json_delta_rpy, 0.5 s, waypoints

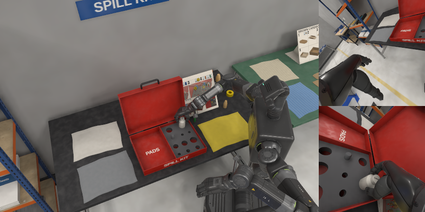R 486 -225 85, 3 -2 -100, 100 5 3, 36, tips 14 20 124, 24 71 125, 7 72 125, -10 43 56, -22 42 51. L 268 396 337, 0 0 -100, -100 0 0, 96, tips 15 12 123, 21 -106 124, 4 -106 125, -13 -107 122, -28 -104 102. Base. Camera 341 983 1484, 17 -68 -71, -98 -19 -5

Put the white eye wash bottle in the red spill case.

{"right": {"position": {"x": 0.0, "y": 0.5, "z": -13.0}, "grip": 0.22, "thumb": {"thumb_x": 2.7, "thumb_y": 25.0, "thumb_z": -7.0}, "index": {"index_x": -1.2, "index_y": -11.0, "index_z": -2.2}, "middle": {"middle_x": -0.9, "middle_y": -13.3, "middle_z": -4.3}, "ring": {"ring_x": -0.1, "ring_y": 0.3, "ring_z": -0.1}, "little": {"little_x": 0.7, "little_y": -0.9, "little_z": 0.4}}, "left": {"position": {"x": 0.0, "y": -0.1, "z": 0.0}, "rotation": {"roll": -0.1, "pitch": 0.1, "yaw": 0.0}}}
